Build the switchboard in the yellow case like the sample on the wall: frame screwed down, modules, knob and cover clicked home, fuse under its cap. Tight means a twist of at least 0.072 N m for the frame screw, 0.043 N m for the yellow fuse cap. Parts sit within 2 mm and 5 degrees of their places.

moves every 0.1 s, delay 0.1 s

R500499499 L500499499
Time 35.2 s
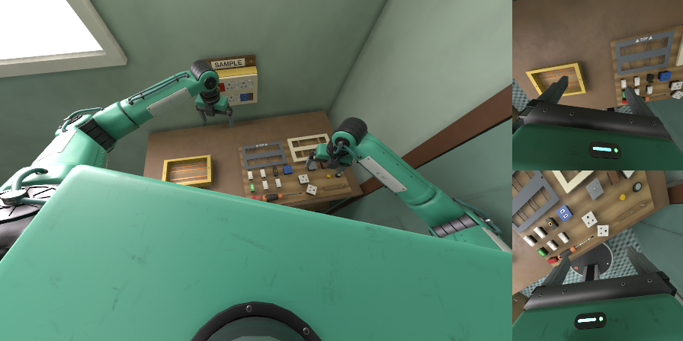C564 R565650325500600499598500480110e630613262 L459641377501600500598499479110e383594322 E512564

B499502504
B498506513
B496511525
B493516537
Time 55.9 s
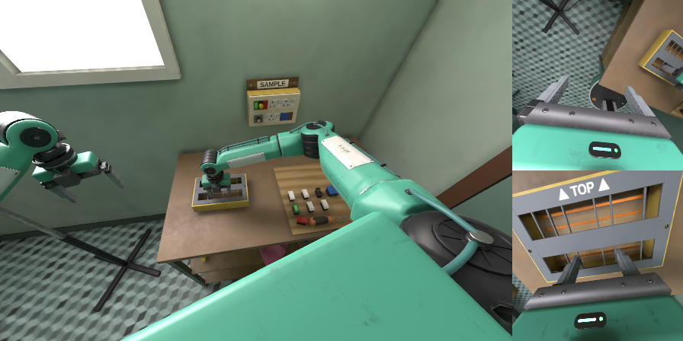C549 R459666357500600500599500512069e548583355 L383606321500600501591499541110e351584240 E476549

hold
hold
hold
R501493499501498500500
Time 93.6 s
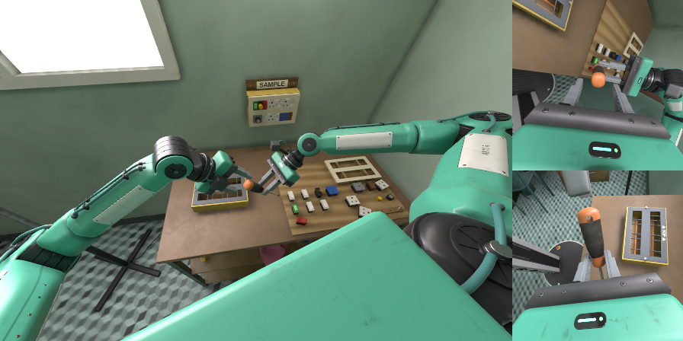C549 R504621334435571472460500592027e627560328 L490602328560575527569434530056e382601275 E476549

hold
R500499498 L500499498
L499499497
hold
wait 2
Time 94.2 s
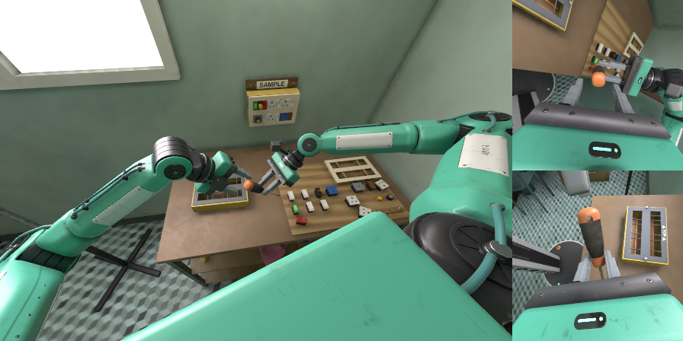C549 R504622334435571472460500592027e627560328 L490602327560575527569434530056e382602274 E476549

L500499499
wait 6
L505504501500500500492
L510509504
R500499498 L512511505
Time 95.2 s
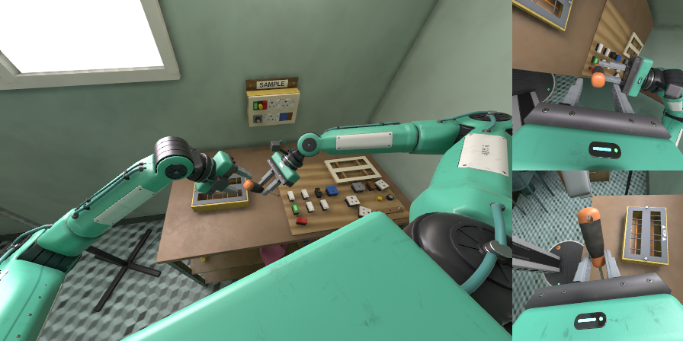C549 R504621334435571472460500592027e627560328 L491603328560575527569434530048e383602275 E476549

L512512505
L512513504
L510512503
L509511503
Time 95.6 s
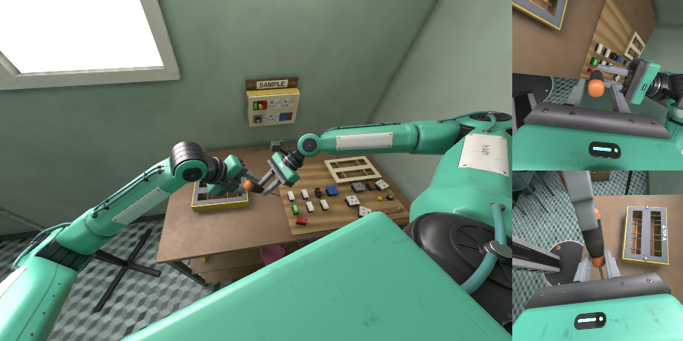C549 R504622334435571472460500592027e627560328 L496609331560575527569434530048e387605277 E476549

L508510502
L504505500
hold
hold
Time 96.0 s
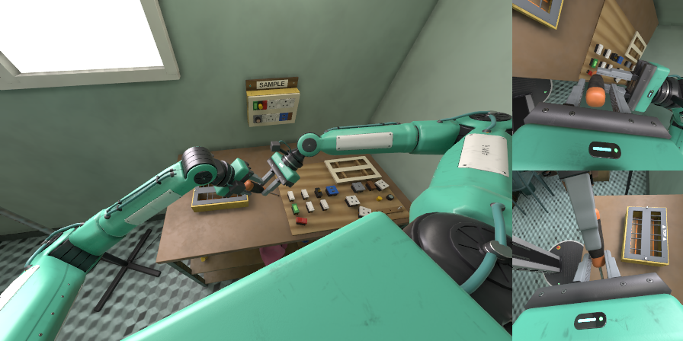C549 R504622334435571472460500592027e627560328 L499613332560575527569434530048e390607277 E476549

L499499499500500500460
L500499499500500500460
L500499499500500500460
L501498498501500499471
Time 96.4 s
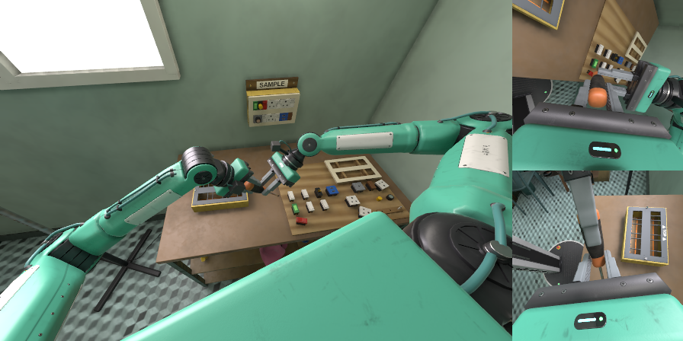C549 R504621334435571472460500592027e627560328 L499613332560575526569434531029e390607277 E476549

hold
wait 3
R499499499500501500524
hold
hold
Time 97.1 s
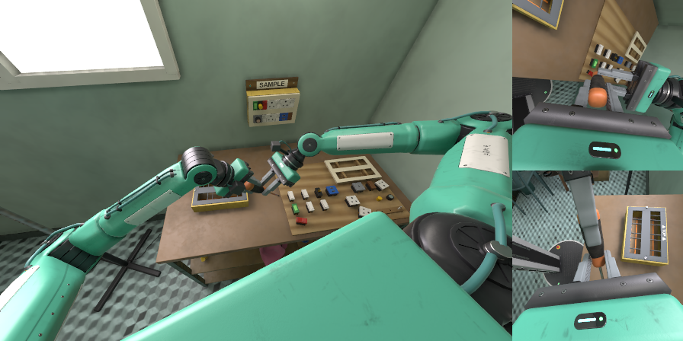C549 R504621334435571472460500592026e627560328 L499613332560575527569434530029e390607277 E476549

hold
L500499499500500500500
hold
R502497500
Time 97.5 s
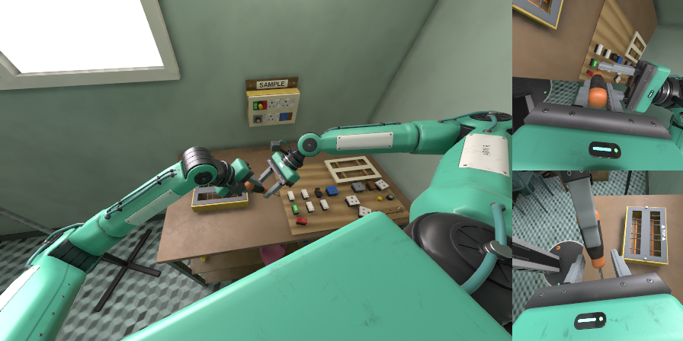C549 R504621334435571472460500592050e627560328 L500613332560575527569434530029e390607277 E476549

R507491502
R513484504
R518478506
R518478506
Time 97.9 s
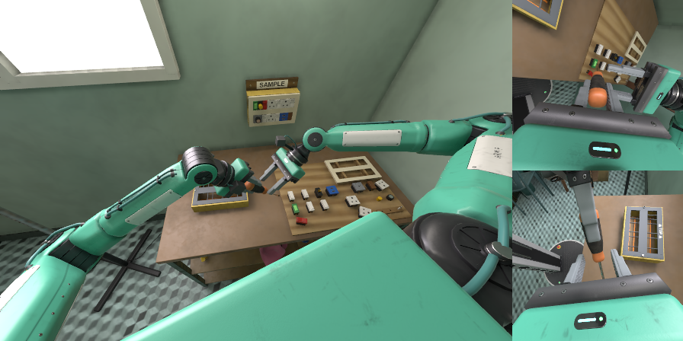C549 R508617336435571472460500592050e630559325 L500613332560575527569434530029e390607277 E476549

R514483505
R508490503
R503495501
hold
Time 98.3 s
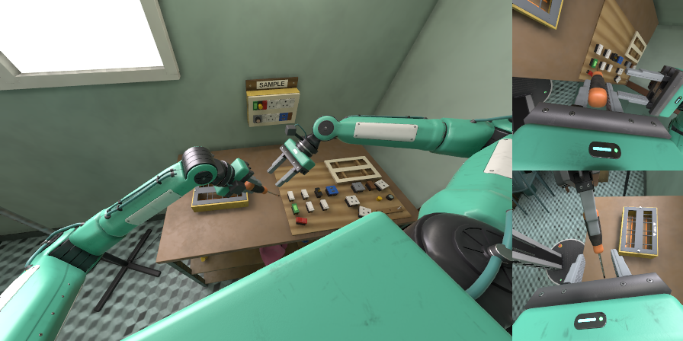C549 R514611338435571472460500592050e634557319 L499613332560575527569434530029e390607277 E476549

hold
R499499498
R494502500500500500540 L495499500500500501500e496495502
R486506504501501499540 L487499504499502503500
R475513509502502498540 L475499509497503506500
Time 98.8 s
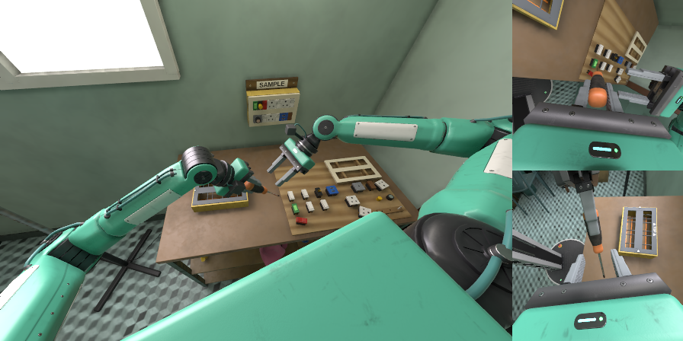C549 R512611339435571472461500592069e632557322 L498613333559576526570435530029e388605278 E476549

R464519512502503498520e470501534 L464499513496504509500
R458522515503504497500e462501538 L457500516496505511500
R456523516504505497500e458502537 L455499517496506513500
R455524516504505497500 L453498517495506514500
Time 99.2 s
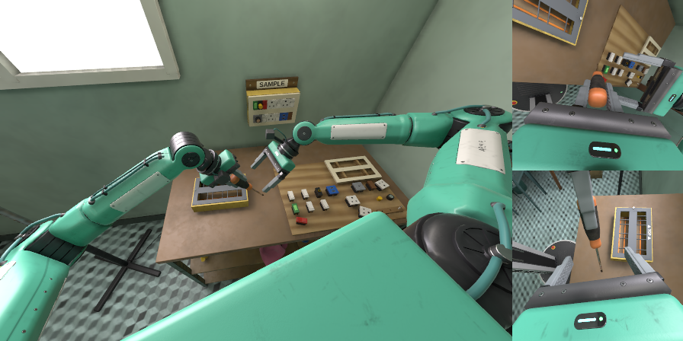C549 R496620345437574478465498594100e617558337 L482613339549586517581448528029e383595279 E476549

R455524516504505497500 L453498518496505514500
R455524516504505497500 L453498518497505513500
R455525516504505497500 L452498518496506513500
R455525517503505497500e449508522 L452498519497506514500
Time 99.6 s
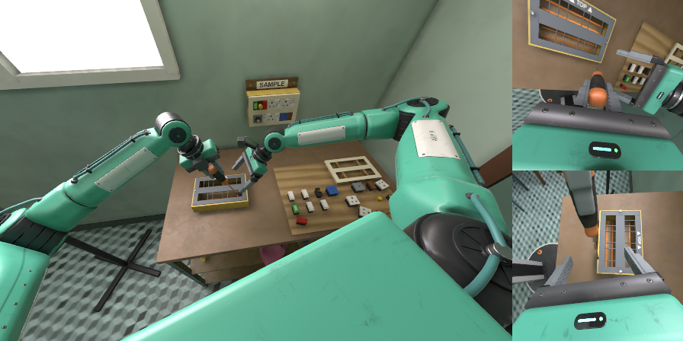C549 R476632353439578486471495596100e595562350 L461613348531595508592468524029e379584281 E476549

R455524517503505497500e447507519 L453498519498505514500
R458525516504505497500e447509515 L453498518498505514500
R462527514504504498500e453512510 L454498517498505514500
R470528511503503498500 L461501515498505512500
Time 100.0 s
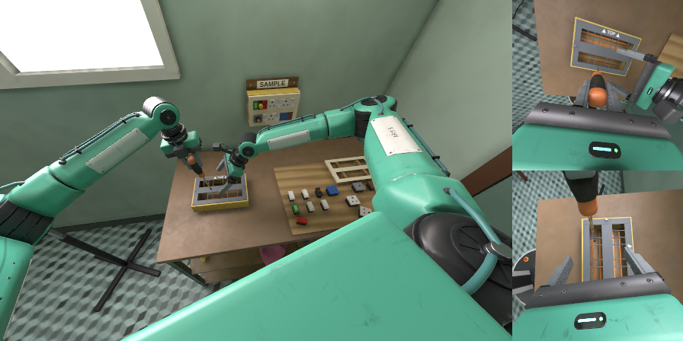C549 R457643360442581494477491597100e574565356 L440613357511599502598489516029e379575283 E476549

R481530507502502499500 L472508511499503508500
R491528503 L484514506500502504500
R497523500 L493515502
R500516499 L498512500500500501500
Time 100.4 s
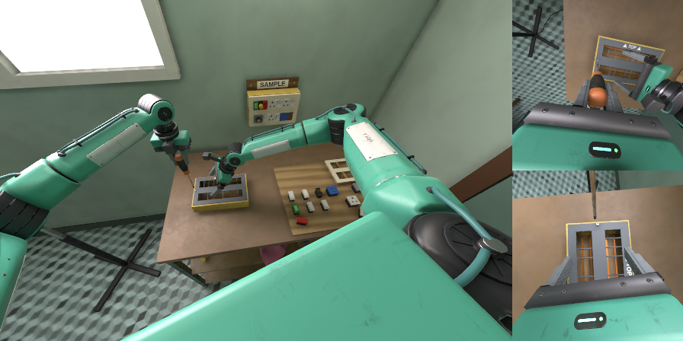C549 R450655363443582496479490597100e566571357 L430617361501600500599499512029e379574283 E476549

R500507499
hold
hold
hold
hold
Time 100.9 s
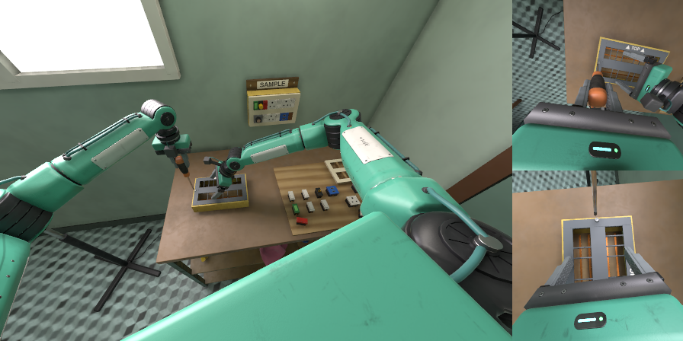C549 R450660363443582497479490597100e565574356 L429620362500600500599500512029e379576283 E476549

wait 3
L502503500
L504507501
L503507501
L501505500501504500500
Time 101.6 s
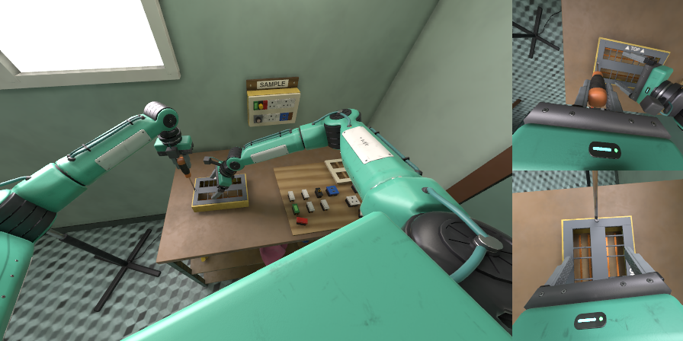C549 R450660363443582497479490597100e565574356 L430622362500600500599500512029e380576284 E476549

L500502499500522499500
L500502499500541499500e499494501
L500502499500549499500
L501502499500551499500
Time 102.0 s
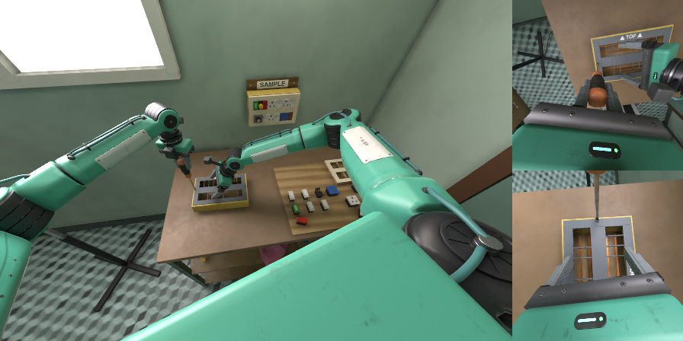C549 R449659363443582497479490597100e565574357 L430622363500600500592500461029e380574284 E476549

L501502499500552499500
L501502499500552499500
L500501498500552499500e499495500
L500501498500551499500
